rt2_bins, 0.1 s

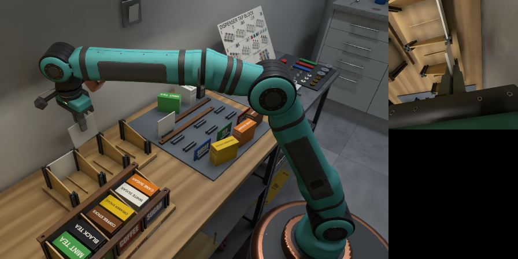R 758 488 168, 0 -10 -99, 100 5 0, 3. Camera 21 881 780, 48 -62 -62, -77 -64 5

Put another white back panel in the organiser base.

0 128 128 126 131 128 128 255
